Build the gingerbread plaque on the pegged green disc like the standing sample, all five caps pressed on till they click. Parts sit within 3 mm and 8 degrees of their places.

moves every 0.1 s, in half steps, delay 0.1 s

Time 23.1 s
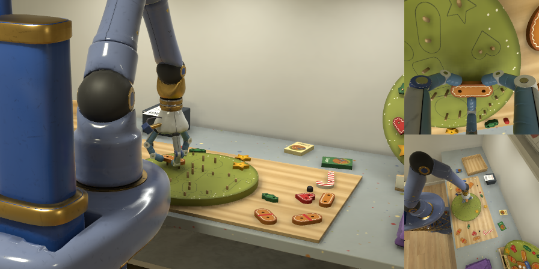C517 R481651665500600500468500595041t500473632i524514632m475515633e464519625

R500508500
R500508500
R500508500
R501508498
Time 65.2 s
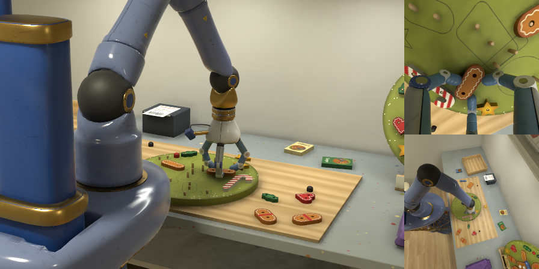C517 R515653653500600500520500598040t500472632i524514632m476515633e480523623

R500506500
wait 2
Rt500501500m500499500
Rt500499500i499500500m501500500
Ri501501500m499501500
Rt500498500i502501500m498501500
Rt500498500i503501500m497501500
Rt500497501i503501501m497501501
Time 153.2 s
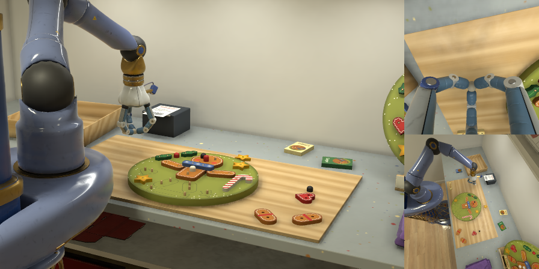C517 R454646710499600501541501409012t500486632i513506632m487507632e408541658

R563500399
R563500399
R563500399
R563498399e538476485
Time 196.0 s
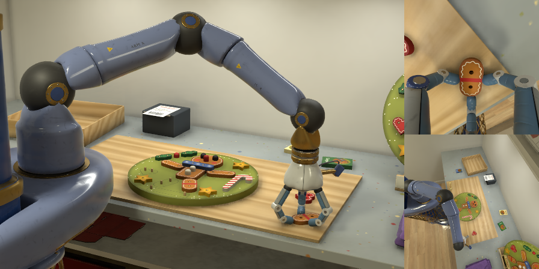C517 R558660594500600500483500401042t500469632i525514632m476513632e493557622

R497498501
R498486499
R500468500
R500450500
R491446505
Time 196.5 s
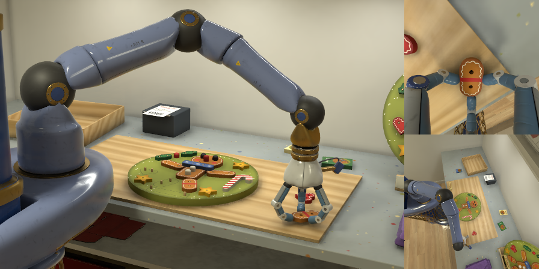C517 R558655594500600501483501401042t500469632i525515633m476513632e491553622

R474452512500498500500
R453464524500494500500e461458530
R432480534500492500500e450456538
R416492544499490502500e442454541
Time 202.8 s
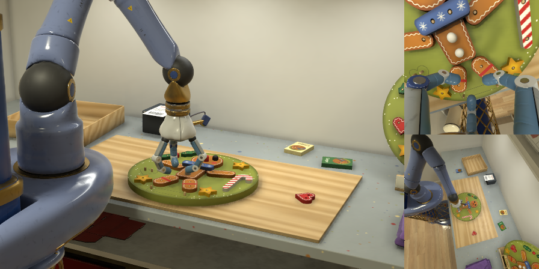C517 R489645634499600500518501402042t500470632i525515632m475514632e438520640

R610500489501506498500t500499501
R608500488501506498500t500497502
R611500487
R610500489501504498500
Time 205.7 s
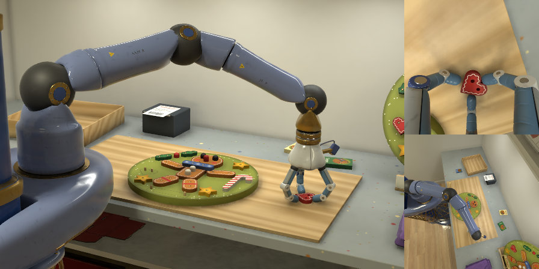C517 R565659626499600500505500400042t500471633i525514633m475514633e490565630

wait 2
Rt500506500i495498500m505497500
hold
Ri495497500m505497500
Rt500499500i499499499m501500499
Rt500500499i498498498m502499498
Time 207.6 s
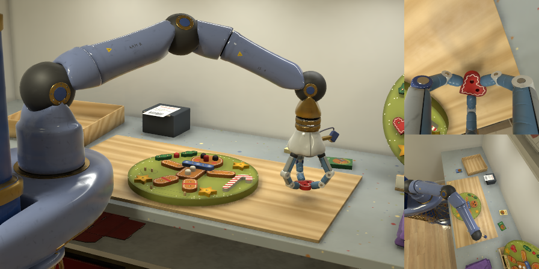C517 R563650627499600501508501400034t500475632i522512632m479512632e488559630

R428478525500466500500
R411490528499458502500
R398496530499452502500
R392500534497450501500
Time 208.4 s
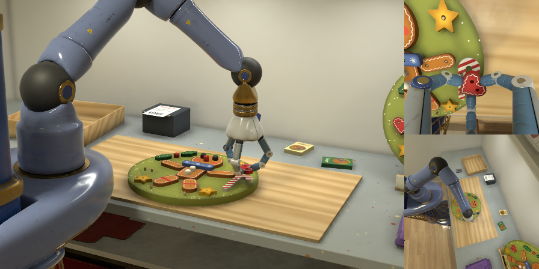C517 R524646639500600501564501424034t500475632i522512632m479511632e463534641

R392500534499450502500
R392500534499450502500
R392498534499450502500
R392498534499450502500i498499499
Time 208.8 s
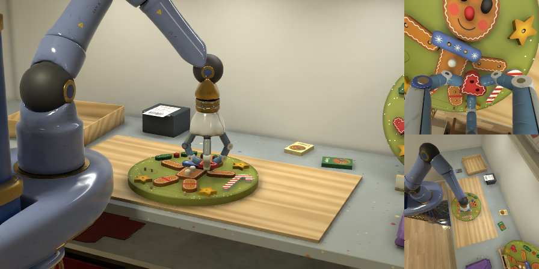C517 R502645646500600501588501452034t500475632i522512632m479512632e449524640

R392500534500450500500
R395500533500450500500
R398498530499452502500m501499500
R413504529499460502500
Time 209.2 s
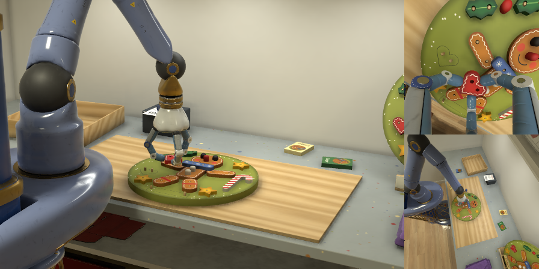C517 R479645653500600501599500486034t500475632i522512632m479512632e437517637

R431512522501470503500
R455520514501480503500
R479520507500488500500
R492516503
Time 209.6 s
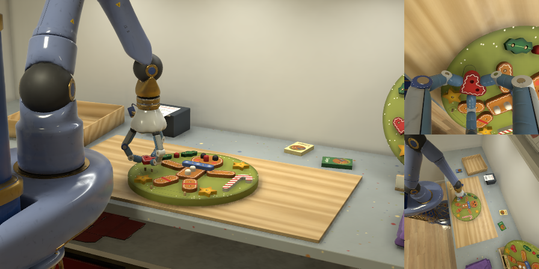C517 R466648657499600501600501507034t500475632i522512632m479512633e431515636

hold
hold
hold
hold
hold
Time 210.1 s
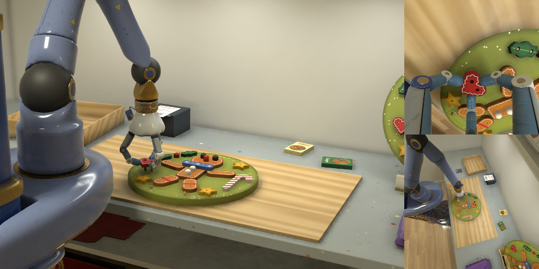C517 R466650657500600501600500508034t500475632i522512632m479512633e431516637

R501502498
R501506498499498502500
R502508496e499508511
R501508498498498499500e497508510
R499510497e501506507
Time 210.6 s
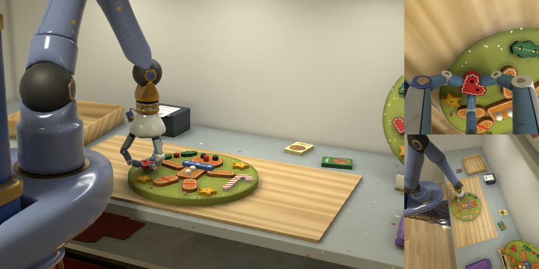C517 R466651657499600500600501509034t500475632i522512632m479512633e432517638

R498510499
R500508500
R500508500
R500508500
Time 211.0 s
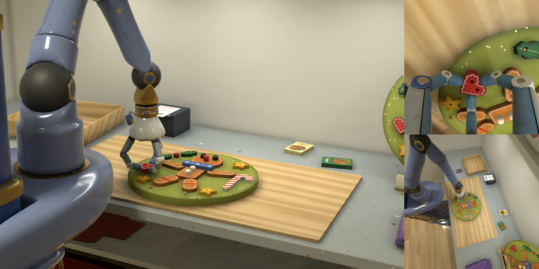C517 R466653657500600500600500509034t500475632i522512632m479512633e432518639

R500508500
R500506500
Rm502499499
hold
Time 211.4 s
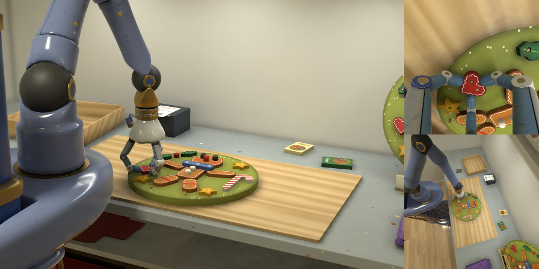C517 R466654657500600500600500509034t500475632i522512632m479512632e433519640

hold
Ri499500500m501500500
Rt500499500i499500500m500500501
Ri501500500m499501500
Rt500498500i502501500m498501500
Rt500497500i503501500m497501500
Rt500498500m498501500
Rm498501500
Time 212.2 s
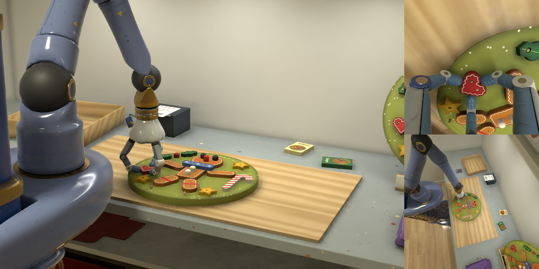C517 R466654657500600500600500509038t500472632i524513632m477512632e433519640

Ri501501500
R500496500
R500488500
R498476499m500501500
R494462499
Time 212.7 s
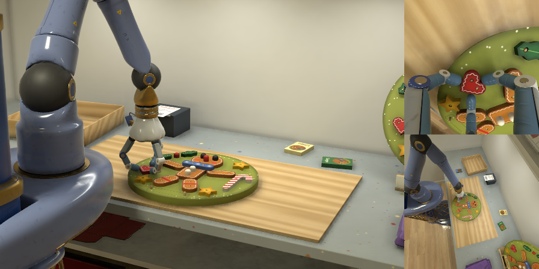C517 R466652657500600500600500509041t500471632i525514632m475513632e432517639

R494464499
hold
hold
hold
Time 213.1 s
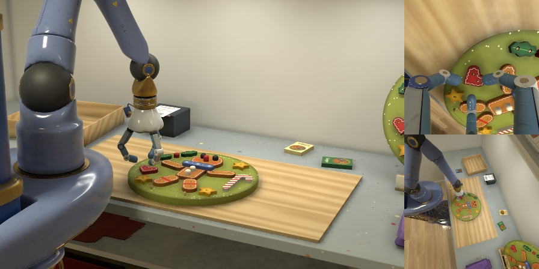C517 R465647656500600500600500509041t500471632i525514632m476514632e429515636

hold
R476492499t500497500i502502500m497502500
R449488500
R421490497500502500500i502501500
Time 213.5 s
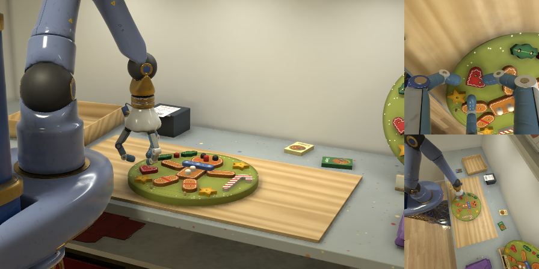C517 R462646656500600500600500509044t500470632i526515632m474515632e428514635

R406496496
R395498496502502501500
R391498496501502503500
R388498497499504502500
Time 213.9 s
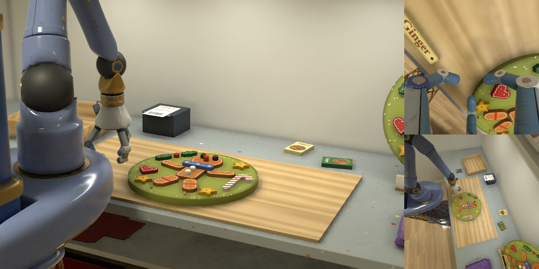C517 R442645656500600500600500508047t500469632i527516632m473516633e417511631

R390500497
R395500496500502500500
R406502496501502503500
R428512498501502503500
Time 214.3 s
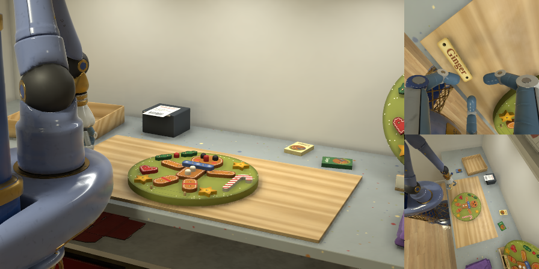C517 R419646655500600500600500506047t500469632i527515632m473516633e404509625

R452522499
R474522498
R489518499
hold
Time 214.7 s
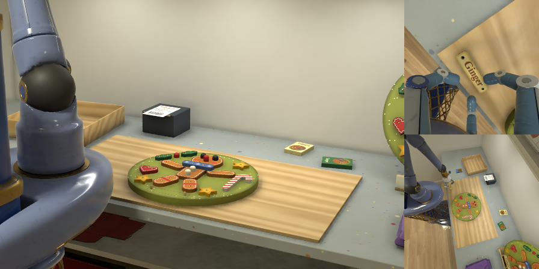C517 R410650654500600500600500505047t500469632i527515632m473516633e398511626

hold
R502500501
hold
hold
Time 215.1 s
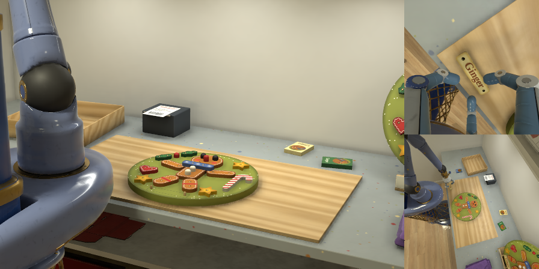C517 R410651655499600500600501505047t500469632i527515632m473516633e399512627

hold
R501510498
R501522498498500499500
R501532498
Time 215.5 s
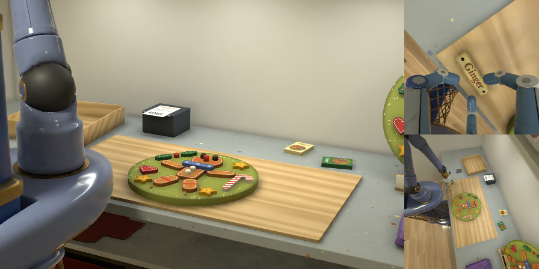C517 R410652654499600500600501505047t500469632i527515632m473516633e399512628

R501534498
R501528498e513518529
R500518500e508512520
R500508500
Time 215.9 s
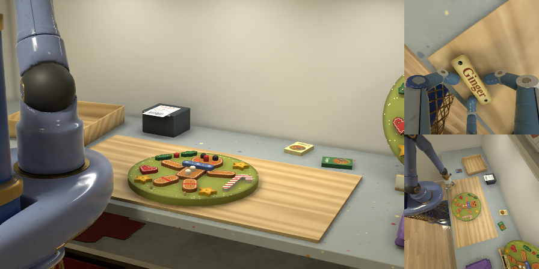C517 R410658654500600499600500505047t500469632i527515632m473516633e401517635

hold
hold
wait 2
R500500500t500504500i496498500m504498500
hold
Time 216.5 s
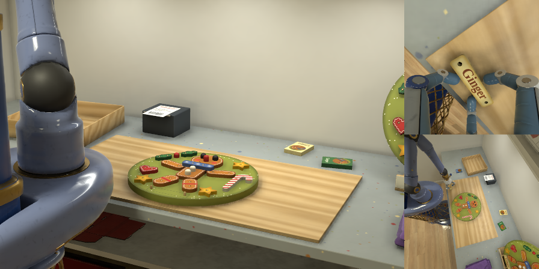C517 R410659654500600499600500505047t500469632i527515632m473516633e402517637

Ri496498500m504498500
Rt500505500i496498500m504497500
Rt500505500i496498500m504497500
Rt500499500i499500500m501499500
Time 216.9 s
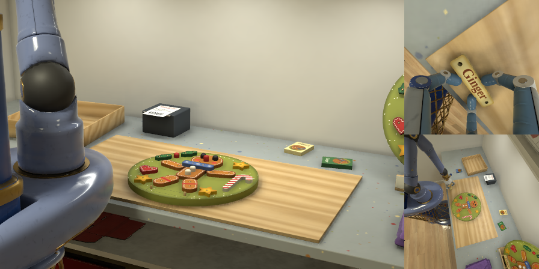C517 R410659654500600499600501505038t500473632i523513633m477513633e402518637

Rt500499500i498499499m501500499
Rm501501499
R500502500t500502499i497498498m502501499
hold
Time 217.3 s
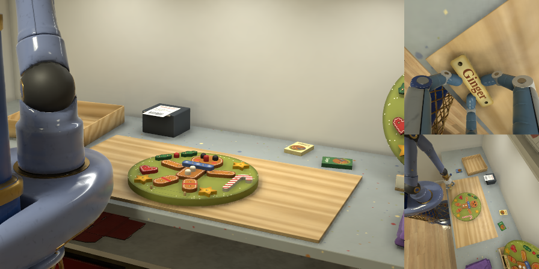C517 R410659654500600499600501505036t500474632i523513633m478512632e402517637

R500504500
R500506500t500501500
R500500500i498498500
R500486500
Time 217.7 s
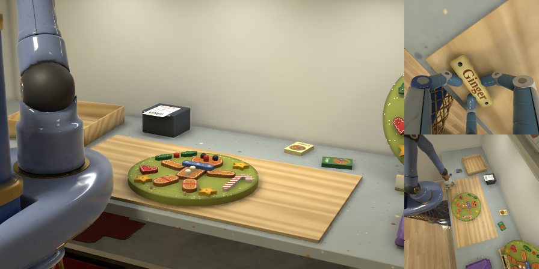C517 R410659654499600499600501505035t500475632i523513632m478512632e402518637

R500470500
R501454498
R509448495m502499500
R523452489
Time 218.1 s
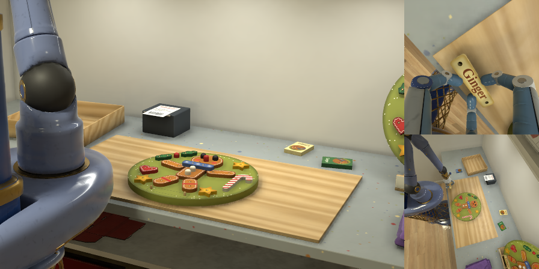C517 R411652654499600499600501505035t500475632i523513633m478512632e399514631

R544464483
R567480477
R588492479
R603498481
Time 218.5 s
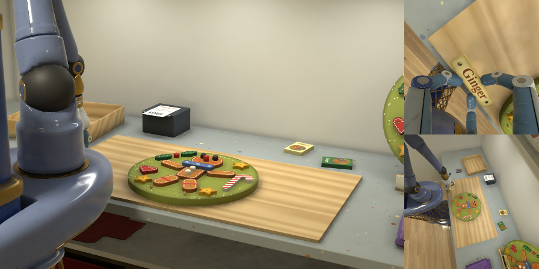C517 R421646650499600499600501505035t500475632i523513633m479512632e404508624

R610500480499498497500
R612500470
R611500459
R610502447500498500500e575502501
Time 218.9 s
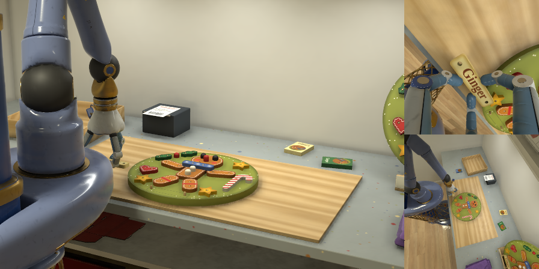C517 R444646645499600500600501506035t500475632i523513633m479512632e419508626

R606502438e572502495
R597500429e570502485
R585500426e566500479
R574500430e559502480
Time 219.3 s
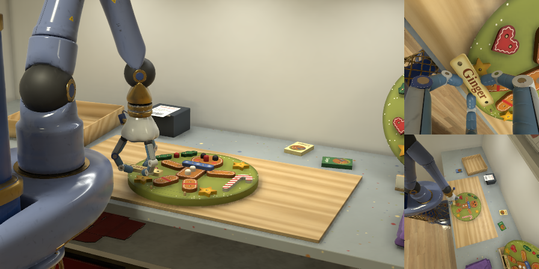C517 R466646632499600500600501507035t500475632i523513633m479512632e435508624

R566506443496498498500e554508486
R554514462e550514498
R539520479e543518503
R520522490e533516505
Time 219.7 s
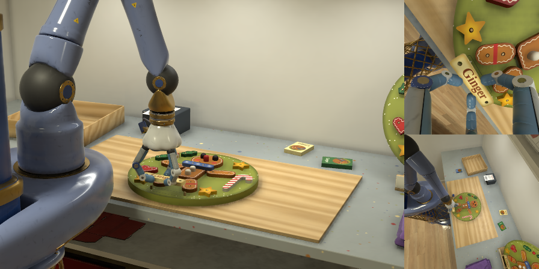C517 R478648621499600499600501508035t500475632i523513633m479512632e447509620

R506516496e518510504
R500506500
hold
hold
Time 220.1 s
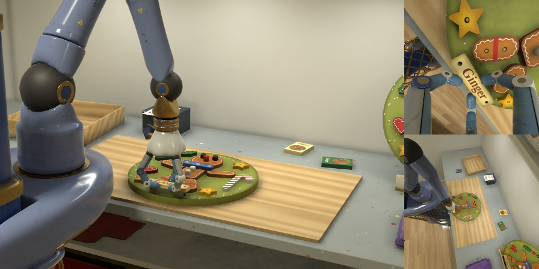C517 R480650620499600499600501508035t500475632i523513633m479512632e452512621

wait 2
R500500500
R501502503502500501500
R502506505
R500506504
R499506502
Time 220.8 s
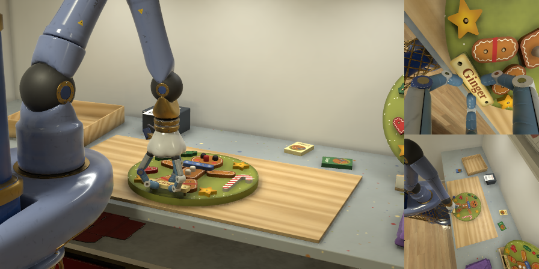C517 R480651621499600500600501508035t500475632i523513633m479512632e453512621

R500506500
R500508500
R500508500
R500508500
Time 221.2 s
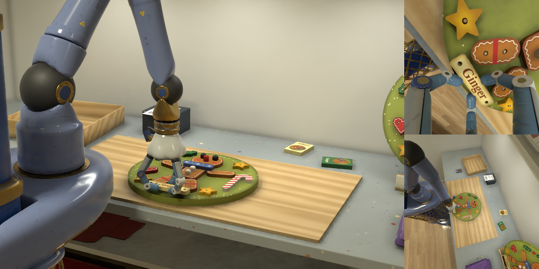C517 R480653621499600500600501508035t500475632i523513633m479512632e454513622

R500508500i497499499
R500506500
hold
hold
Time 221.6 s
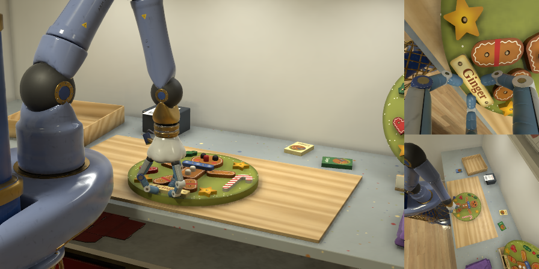C517 R480654621499600500600501508035t500475632i523513633m479511632e456514621

R500502500i498499499m501500499
Ri499500500m501500500
Rt500499500i501500500m499500500
Rt500498500i501501500m499501500
Rt500497500i502501500m498502500
Rt500497500i503502500m497502500
Rt500497500
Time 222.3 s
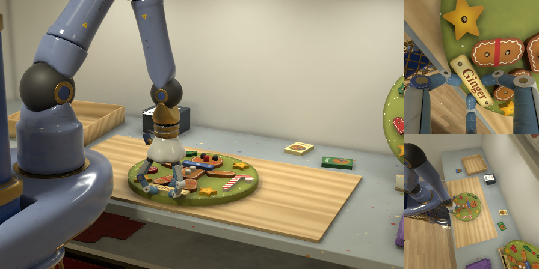C517 R480654621499600500600501508038t500473632i524513632m477512632e457514621

Ri503502501m497502501
R500498500t500498500
R500490500t500499500i502501501
R500478500t500498501i500500501
R500458500t500501500i496498498m503499498
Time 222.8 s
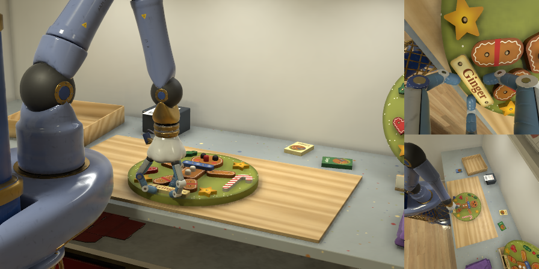C517 R480654621499600500600501508044t500470632i527515633m475514633e456513621

R500446500t500501500i499500500m500501500
R500462500t500501500i498499499m502500499
R500486500i501501501m498501501
hold
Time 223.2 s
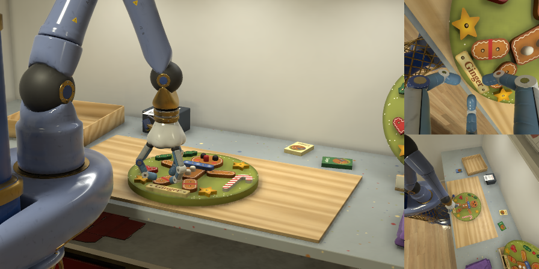C517 R480645621499600500600501508042t500470632i525514632m476514632e446508619

hold
R492470512t500498500i502501500m498502500
R481438526t500495505i507504507m493504507
R462424546t500493507
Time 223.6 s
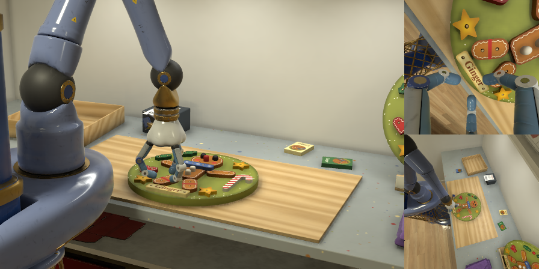C517 R480643622499600500600501508044t500470632i526515633m474515633e443507619

R451426559
R451428563500500500500t500495504
R458426555t500498501
R471428537t500498501
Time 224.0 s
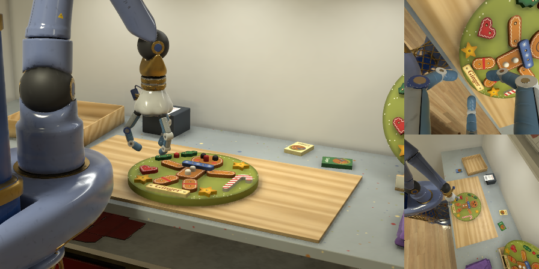C517 R471627633500600500600500508059t500462640i533519639m467519639e427500608

R484434519t500501499
R494450508
R499466502
hold
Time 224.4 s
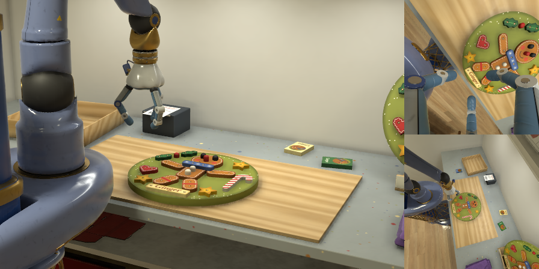C517 R467614638500600500600500508060t500462640i533519640m467519640e427497592

R500494500
hold
hold
hold
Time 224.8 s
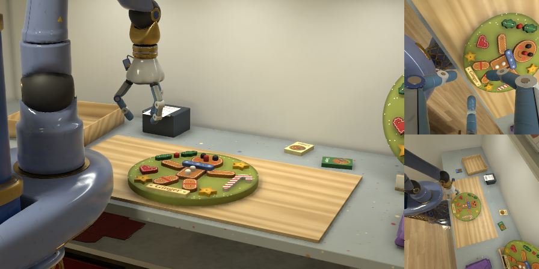C517 R467611638500600500600500508059t500462640i533519640m467519640e427497590

hold
hold
hold
hold
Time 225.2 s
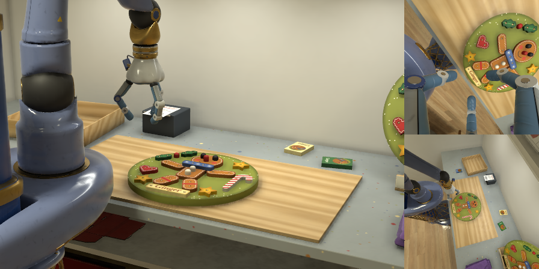C517 R467611638500600500600500508059t500462640i533519640m467519640e427497590

hold
